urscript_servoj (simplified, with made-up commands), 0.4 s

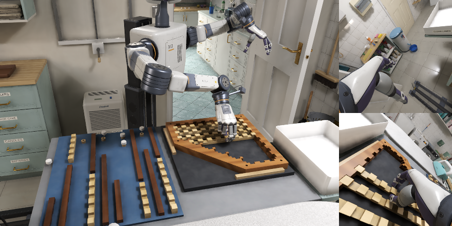R joints 94 40 -109 112 52 -92 118, 546 -207 48, 1 -3 -100, 74 -67 3, 23, tips 15 28 124, 24 66 125, 6 66 125, -10 42 60, -22 40 54. L joints 104 71 -72 129 77 -100 70, 451 299 279, 0 0 -100, -96 -30 0, 96, tips 15 12 123, 21 -106 124, 4 -106 125, -13 -107 122, -28 -104 102. Torso joints 678. Base. Camera 921 -1163 700, -51 72 -48, 81 58 1
right: servoj([1.6404, 0.6972, -1.8994, 1.9555, 0.9110, -1.6058, 2.0630])
right: rq_move(194)
right: set_thumb([0.015, 0.028, 0.124])
right: set_index([0.024, 0.066, 0.125])
right: set_middle([0.006, 0.066, 0.125])
right: set_ring([-0.010, 0.042, 0.060])
right: set_little([-0.022, 0.040, 0.054])
left: servoj([1.8086, 1.2364, -1.2604, 2.2492, 1.3362, -1.7510, 1.2241])
left: rq_move(0)
left: set_thumb([0.015, 0.012, 0.123])
left: set_index([0.021, -0.106, 0.124])
left: set_middle([0.004, -0.106, 0.125])
left: set_ring([-0.013, -0.107, 0.122])
left: set_little([-0.028, -0.104, 0.102])
set_torso([0.678])
set_base([0.000, 0.000, 0.0000])

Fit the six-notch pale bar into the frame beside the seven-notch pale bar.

right: servoj([1.7274, 0.7747, -1.8744, 1.9737, 1.0242, -1.6919, 2.0954])
right: rq_move(192)
right: set_middle([0.006, 0.065, 0.125])
right: set_ring([-0.010, 0.041, 0.063])
right: set_little([-0.021, 0.039, 0.058])
left: servoj([1.8111, 1.2328, -1.2593, 2.2471, 1.3380, -1.7546, 1.2246])
set_torso([0.677])
set_base([0.000, 0.000, 0.0001])
